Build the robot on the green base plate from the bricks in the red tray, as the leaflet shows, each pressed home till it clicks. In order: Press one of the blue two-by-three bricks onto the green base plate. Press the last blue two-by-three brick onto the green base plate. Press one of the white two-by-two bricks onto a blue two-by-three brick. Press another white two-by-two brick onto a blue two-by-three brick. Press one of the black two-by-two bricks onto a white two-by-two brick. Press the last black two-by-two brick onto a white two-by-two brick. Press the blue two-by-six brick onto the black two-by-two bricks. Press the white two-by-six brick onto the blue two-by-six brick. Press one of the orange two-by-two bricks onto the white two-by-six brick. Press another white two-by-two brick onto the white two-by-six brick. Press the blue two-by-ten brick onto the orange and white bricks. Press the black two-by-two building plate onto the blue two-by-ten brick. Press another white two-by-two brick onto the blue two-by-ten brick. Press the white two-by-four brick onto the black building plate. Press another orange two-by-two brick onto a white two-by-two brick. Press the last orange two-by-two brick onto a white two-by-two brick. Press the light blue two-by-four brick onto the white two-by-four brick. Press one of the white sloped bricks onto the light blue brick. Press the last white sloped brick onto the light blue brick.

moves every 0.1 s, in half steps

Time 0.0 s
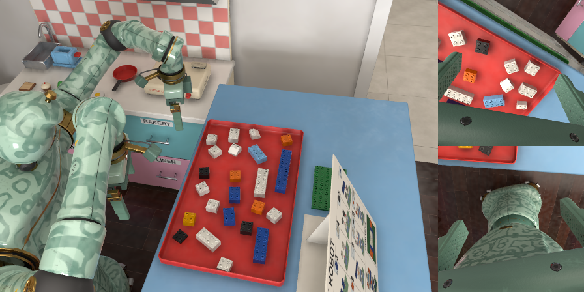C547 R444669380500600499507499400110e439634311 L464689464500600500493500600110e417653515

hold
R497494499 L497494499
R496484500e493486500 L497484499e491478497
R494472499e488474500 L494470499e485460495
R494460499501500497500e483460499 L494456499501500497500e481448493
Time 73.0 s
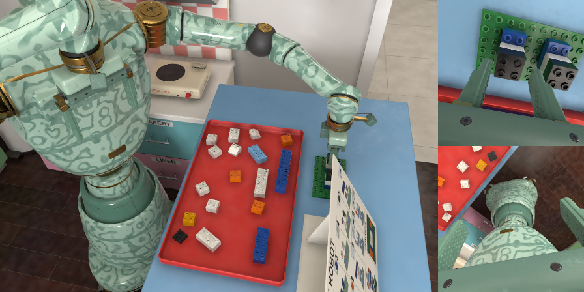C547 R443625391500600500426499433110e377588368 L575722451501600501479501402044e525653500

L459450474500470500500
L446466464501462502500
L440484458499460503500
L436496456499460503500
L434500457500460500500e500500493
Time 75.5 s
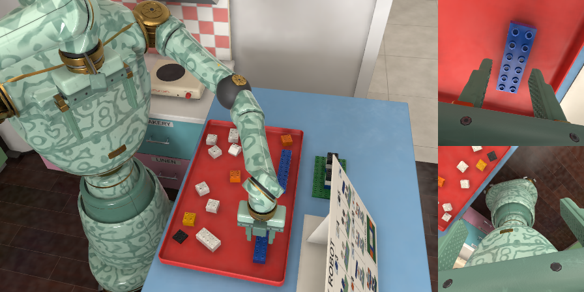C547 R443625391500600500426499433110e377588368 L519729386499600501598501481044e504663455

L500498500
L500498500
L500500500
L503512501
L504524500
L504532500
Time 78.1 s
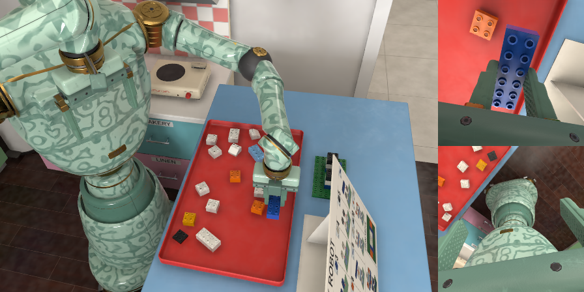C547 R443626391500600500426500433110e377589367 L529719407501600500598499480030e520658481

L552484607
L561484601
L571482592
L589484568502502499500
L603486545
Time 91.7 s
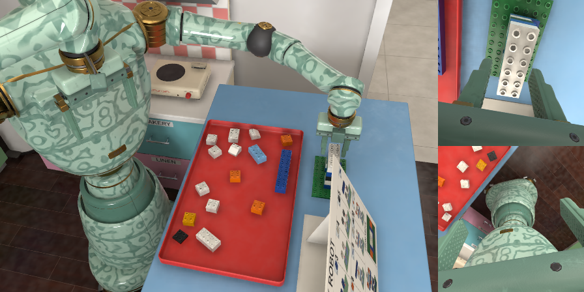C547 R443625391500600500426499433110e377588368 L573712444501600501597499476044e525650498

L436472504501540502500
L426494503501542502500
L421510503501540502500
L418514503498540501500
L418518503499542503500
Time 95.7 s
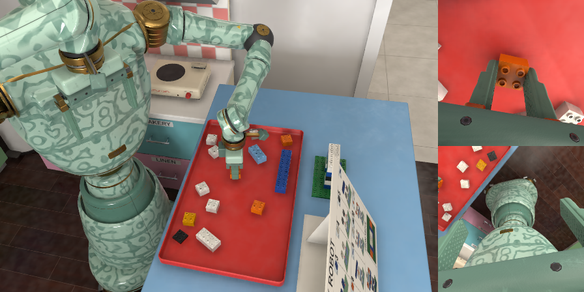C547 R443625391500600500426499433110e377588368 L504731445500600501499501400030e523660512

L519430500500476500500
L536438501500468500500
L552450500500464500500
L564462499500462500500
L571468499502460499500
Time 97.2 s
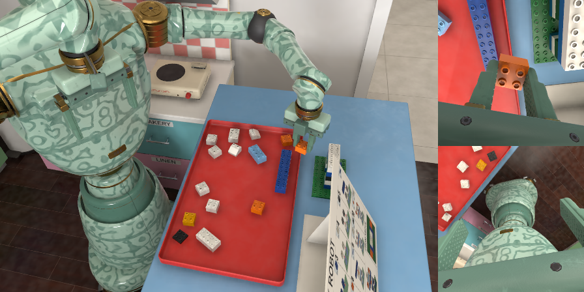C547 R443625391500600500426499433110e377588368 L551706444500600500583501444030e526649511

L573482498501460497500
L574488497502460499500
L575496499499462498500
L570506498499468498500
L552522500501482497500
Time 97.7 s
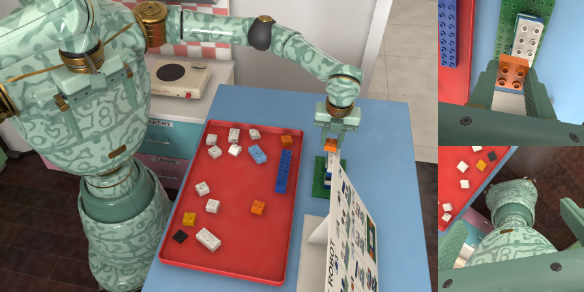C547 R443625391500600499426499433110e377588368 L572704444499600500597501477030e526648500

L531532499501494497500
L512524500
hold
hold
hold
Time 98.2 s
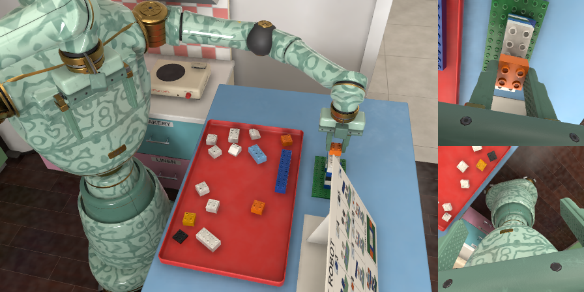C547 R443625391500600500426499433110e377588368 L574708444501600501597499478030e525650496

L500510500
L500520500498500501500
L499518498
L501512497
L501504502
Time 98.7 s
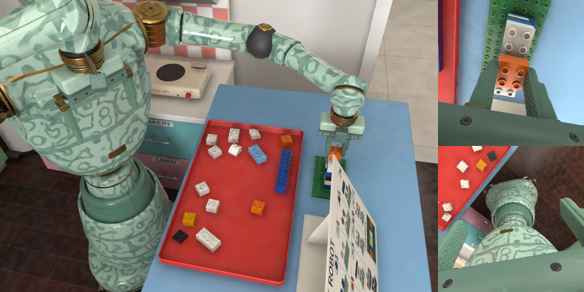C547 R443625391500600500426499433110e377588368 L575712443500600500597500478030e525651495

L499502506
L497502502
L496500498
L497502499
L501504502
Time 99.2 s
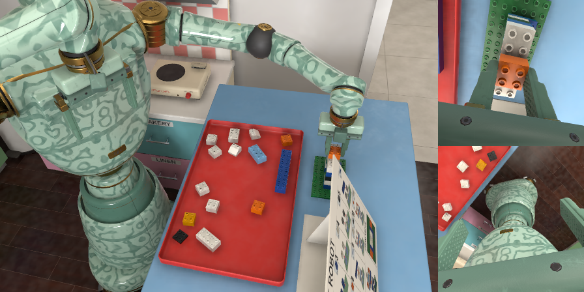C547 R443625391500600500426499433110e377588368 L574712444501600500597500478030e525652496

L501514502
L501524502
hold
hold
L501510502
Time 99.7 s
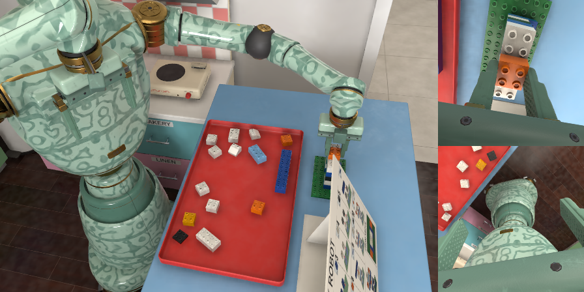C547 R442625392500600500426500433110e377588367 L574713444501600500597499478030e525652495

L501504502
L501502502
hold
hold
L499502503500500500514
hold
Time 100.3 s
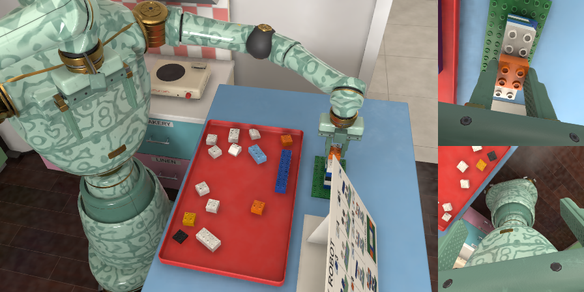C547 R443625391500600500426499433110e377588368 L575713444500600500597500478043e525652496

hold
hold
L497486499
L494466499
L480450499500504500500
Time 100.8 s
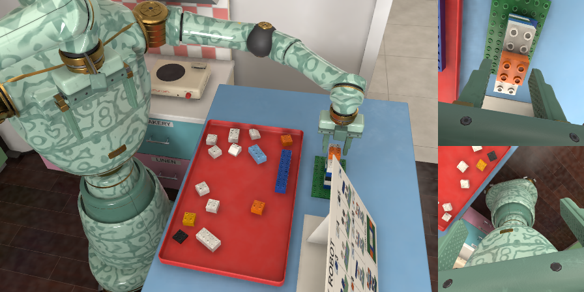C547 R443625391500600500426499433110e377588368 L574709444500600500597500477044e525651496

L455446496500514500500
L426460496500522500500
L403484494500526500500
L392508491501526502500
L389520491501526502500
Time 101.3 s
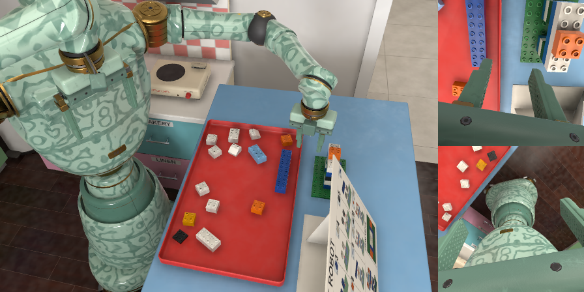C547 R443625391500600500426499433110e377588368 L552704441501600500591499459044e526649508

L389524491501526502500
L389528491499528503500
L389528491499528503500
L389528491499528503500
L391528490501526502500e498514489
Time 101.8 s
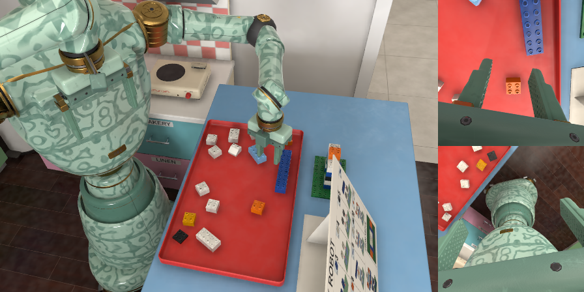C547 R443625391500600500426499433110e377588368 L525711439501600500578499438044e525653511

L391530490501526502500e499514479
L391528490499528503500
L389528491499528503500
L391526490501526502500
L389528491500526500500
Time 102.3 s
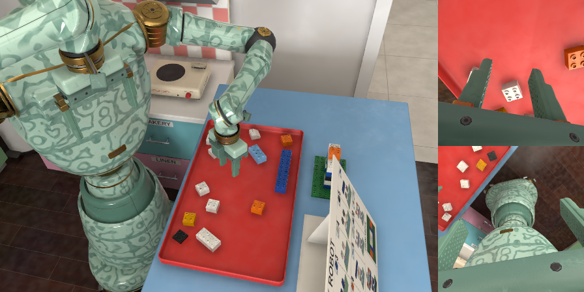C547 R443625392500600500426499433110e377588368 L499718436500600500563500422044e524658503

L397528492500526500500
L407534493499524503500
L429536493499520503500
L457538497498512501500
L479528497500506500500
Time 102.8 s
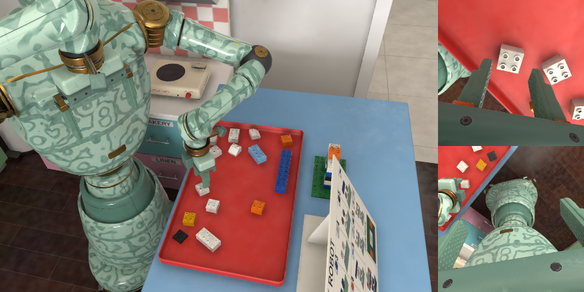C547 R443625391500600500426499433110e377588368 L479728434500600500547500412044e521666493

L491516501
hold
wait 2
L500498500
L500500500
L502512499
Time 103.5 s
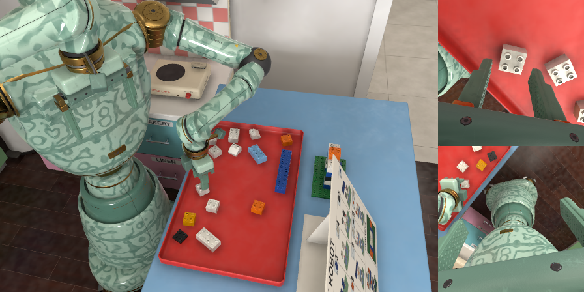C547 R443625391500600500426499433110e377588368 L478729434500600500547500412044e520667492

L502526499502500499500
L500532500
L498534501
L498526501
L500516500
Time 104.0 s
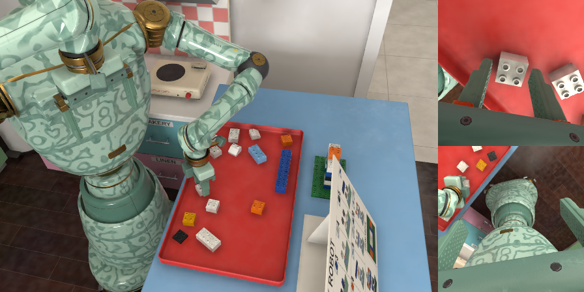C547 R443625391500600500426499433110e377588368 L478737434500600501547501411044e518671492

L500506500
hold
hold
L498500501500500500460
L498500501500500500460
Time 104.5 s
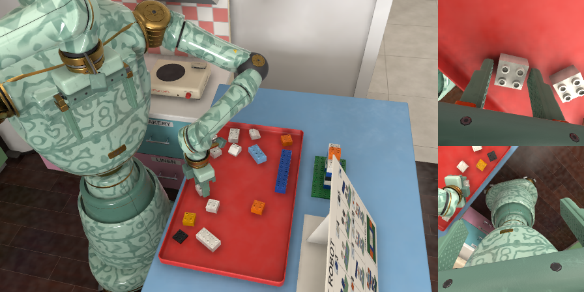C547 R443625391500600500426499433110e377588368 L478737434500600501547501412031e518672492

L500500500500500500469
hold
L501488502
L501466502
L508442502500496500500
L523424502500488500500
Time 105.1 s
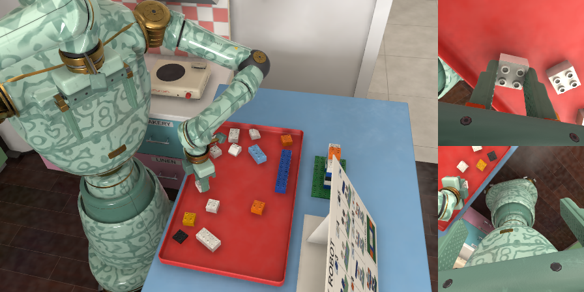C547 R443625391500600500426499433110e377588368 L479731434500600501547500412030e520668492

L549424502500482500500
L578438502502476499500
L601454501502472499500
L608464502500472500500
L608470502500472500500
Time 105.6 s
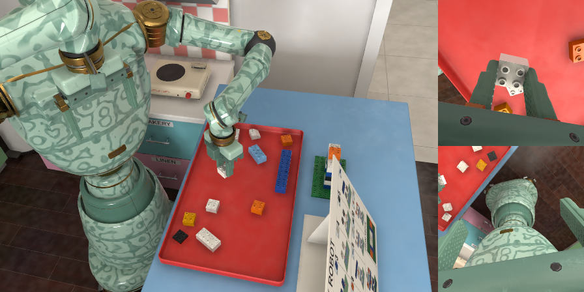C547 R443625391500600500426499433110e377588368 L499716435500600501565501424030e524658501

L610470500499472498500
L612472499499472498500
L612470499501472497500
L610470500502472499500
L610470500499470498500
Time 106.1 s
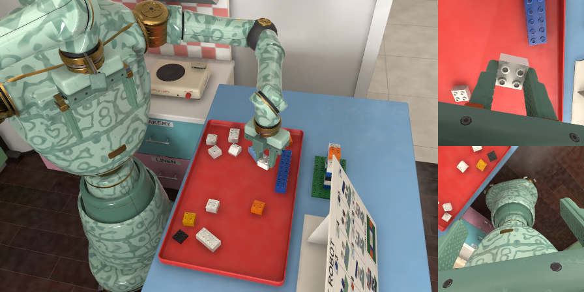C547 R443625391500600500426499433110e377588368 L528709435500600501582501443030e525653506

L610472500499470498500
L611470502501472497500
L610472500501472497500
L610476500501472497500
L607488500501474497500
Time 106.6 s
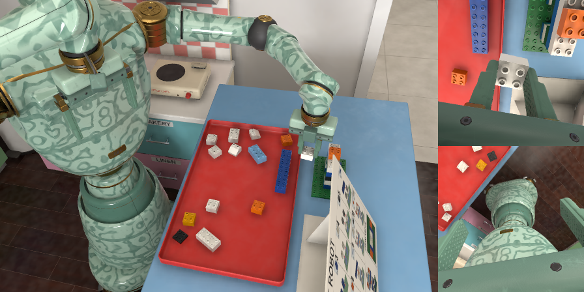C547 R443625391500600499426499433110e377588368 L556702435499600501594501466030e526648499

L597504499501478497500
L574520500501484497500
L540534500501492497500
L516534499
hold
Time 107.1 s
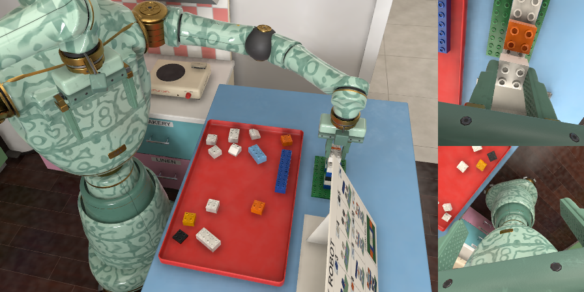C547 R443626391500600500426499433110e377588368 L572706435500600501597501477030e524649488

L500504500
hold
hold
L498506501
L499512503498500501500
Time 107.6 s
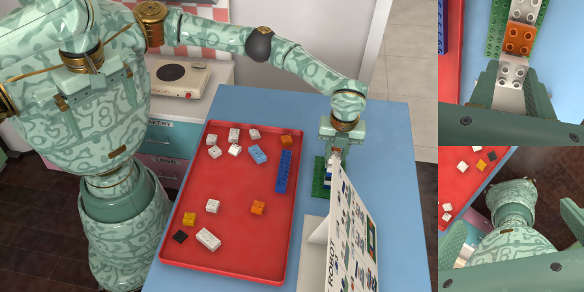C547 R443625391500600500426499433110e377588368 L573708435500600501597500477030e524649488

L501516502
L501516502
L498514501
L498510501
L499504503
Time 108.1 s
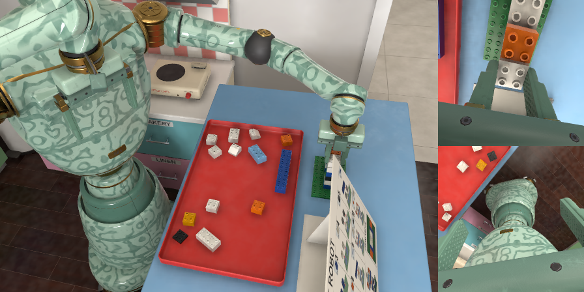C547 R443625391500600500426499433110e377588368 L573712436500600500597500477030e524651488

hold
L498500504
hold
L501502502
L503504501
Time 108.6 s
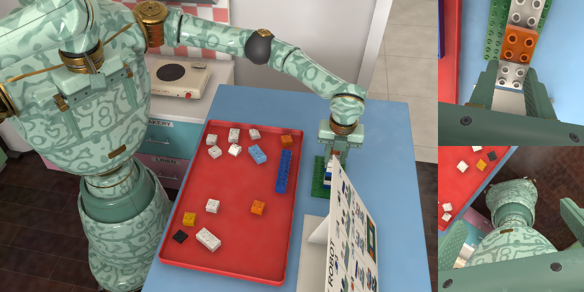C547 R443625391500600500426499433110e377588368 L573712436500600500597500477030e524651488

L502514499
L500524500
hold
hold
L500510500
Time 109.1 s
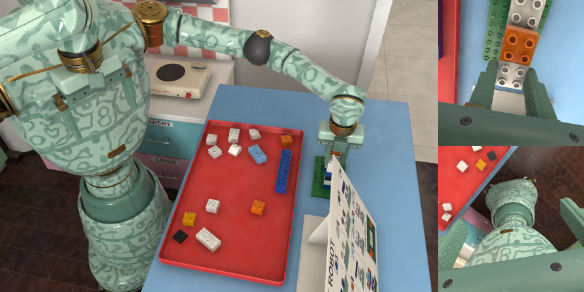C547 R443625392500600500426500433110e377588367 L573713436500600500597500477030e523652487

L500504500
L500502500
hold
hold
L498502501500500500514
hold
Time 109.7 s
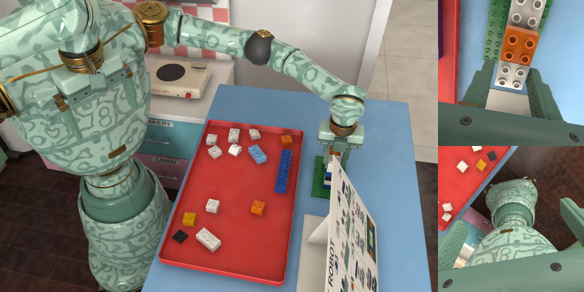C547 R443625391500600500426499433110e377588368 L573713436500600500597500477044e523652488

hold
hold
L497486499
L494466499
L479450497
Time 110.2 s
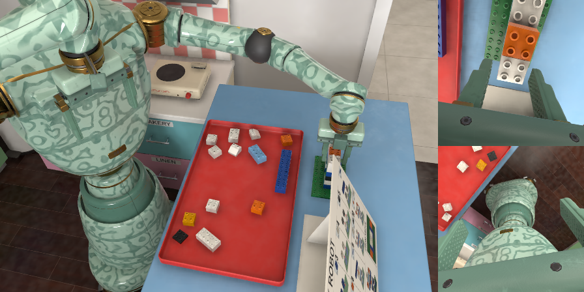C547 R443625391500600500426499433110e377588368 L572710436500600500597500477044e524651489

L452446493
L422464486500502500500
L403490482
L392514480501504502500
L389526479
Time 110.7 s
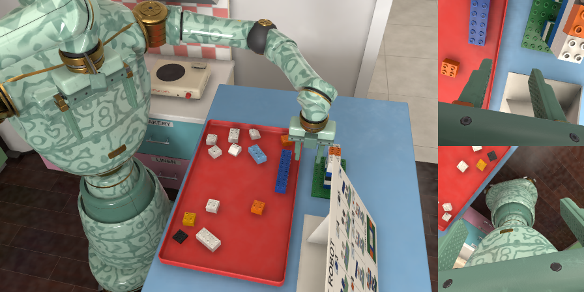C547 R443625391500600500426499433110e377588368 L550705431501600500597499475044e525650498

L389530479
L389530479498502501500
L386530478
L387530480499504503500
L389532479
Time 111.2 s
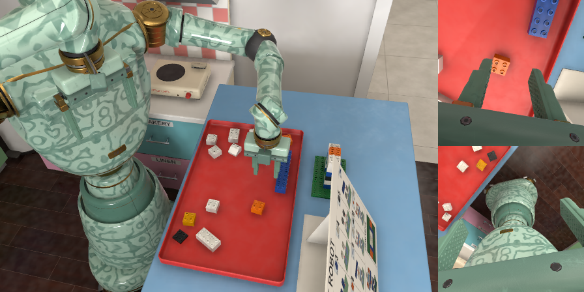C547 R443625391500600500426499433110e377588368 L522713426501600500596499473044e524657498

L390532478
L390532478501502502500e488526463
L389530479
L397530481498504501500
L405534483
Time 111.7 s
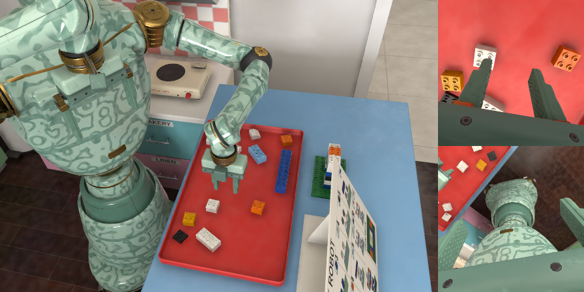C547 R443625391500600500426499433110e377588368 L495721420500600500596500471044e520664488

L426538486
L454540492
L479532497
L493516500
hold
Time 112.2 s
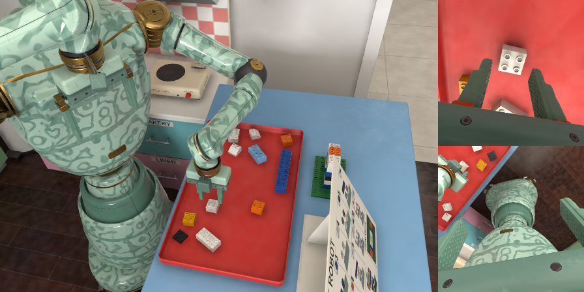C547 R443625391500600500426499433110e377588368 L486729419500600500596500471044e516671484

hold
L500512500
L503526501502500499500
L503536501
L500534500
L497526499
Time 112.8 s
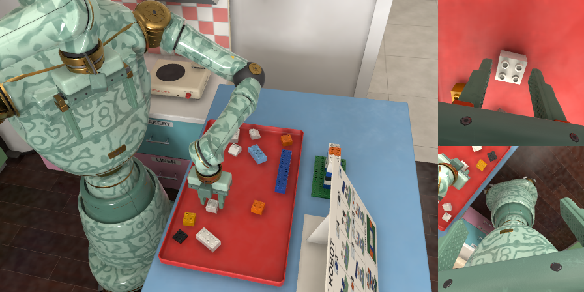C547 R443625391500600500426499433110e377588368 L487735419500600501596500471044e515674483

L498516501
hold
hold
hold
L500500500500500500460
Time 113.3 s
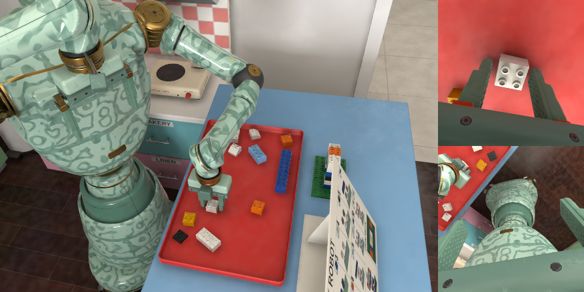C547 R443625391500600500426499433110e377588368 L487738419501600501596500471044e514675484

L500500500500500500460
L498498501500500500467
hold
L500488500
L500466500
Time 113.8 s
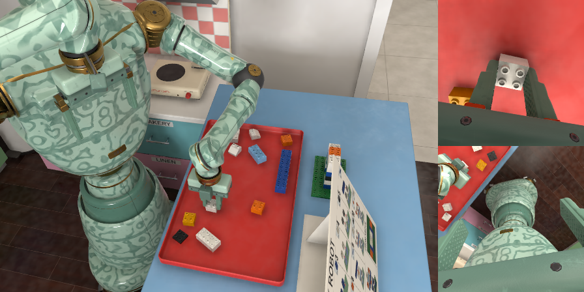C547 R443625391500600500426499433110e377588368 L487736418501600501596500471030e514675484

L509440503
L523422509
L548422519
L573436529
L592454536502498499500
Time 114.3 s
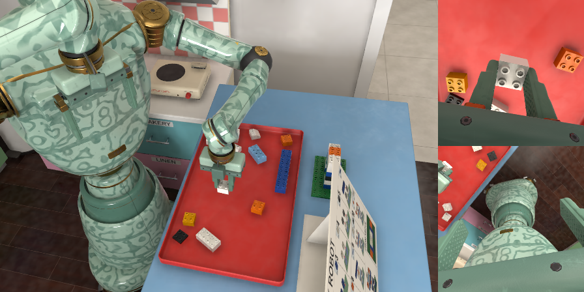C547 R443625391500600500426500433110e377588368 L498719423500600500596500471030e520665489

L602464539
L604468540500496500500
L604468540
L604468540
L606468539502498499500
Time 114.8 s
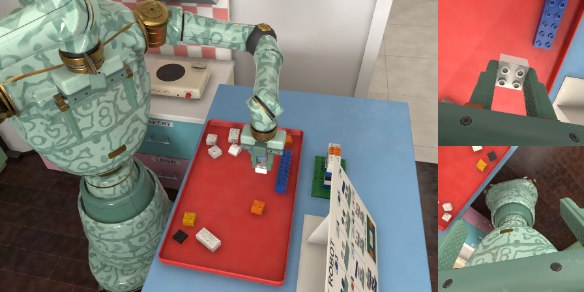C547 R443625391500600500426499433110e377588368 L525710433500600500596500473030e525656503

L604470540
L604468540501498497500
L602470539501498497500
L604470540
L604474540500496500500
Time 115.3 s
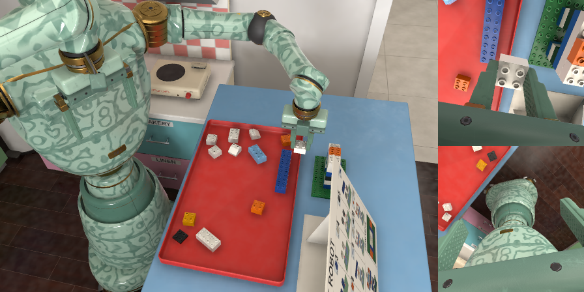C547 R443625391500600500426499433110e377588368 L552703443500600501597501475030e526649509

L606480539
L603492538
L595508534501498497500
L574522526
L543534515
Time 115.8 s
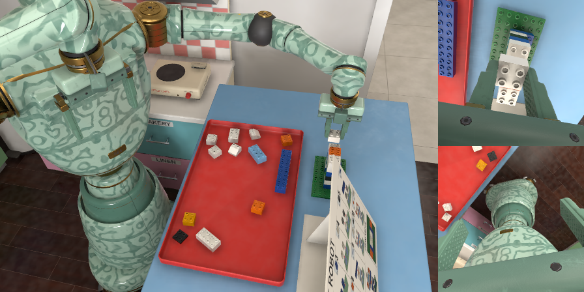C547 R443625391500600499426499433110e377588368 L574703452499600501597501477030e526647504

L519532507
hold
hold
hold
hold
L499508498
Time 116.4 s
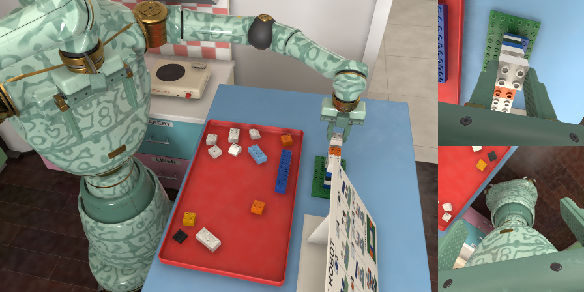C547 R443625391500600500426499433110e377588368 L577707452500600501597500477030e526649503

L498516497
L498520497
L497518499
L497514499
L499508498497500499500
